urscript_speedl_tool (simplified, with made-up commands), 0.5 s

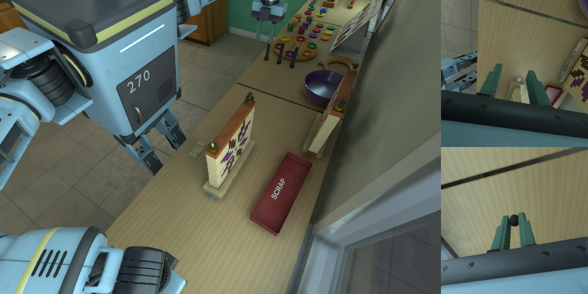R -140 600 26, 1 100 0, -85 0 52, 15. L 162 390 798, 0 100 0, 86 1 -51, 42. Base. Camera 733, -2 81 58, 100 2 0

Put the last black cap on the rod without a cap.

right: speedl(in_tool([-0.168, 0.032, -0.149, 0.00, 0.00, 0.00]), a=5)
right: rq_move(255)
left: speedl(in_tool([0.000, 0.000, 0.000, 0.00, 0.00, 0.00]), a=5)
left: rq_move(158)
set_base([0.000, 0.000, 0.000])
